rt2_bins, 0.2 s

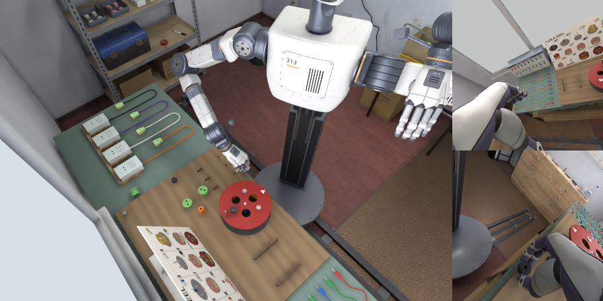R 261 -185 31, 0 0 -100, 7 100 0, 18, tips 15 30 124, 24 64 125, 6 62 125, -10 41 63, -21 40 56. L 250 300 568, 0 0 -100, -100 0 0, 96, tips 15 12 123, 21 -106 124, 4 -106 125, -13 -107 122, -28 -104 102. Base. Camera 908 164 1177, -49 -32 -81, -46 89 -7

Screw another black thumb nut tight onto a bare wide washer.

0 132 131 151 128 128 125 246 128 128 128 128 128 128 128 127 127 128 128 127 128 128 127 128 128 128 128 128 128 0 128 128 128 128 128 128 128 128 128 128 128 128 128 128 128 128 128 128
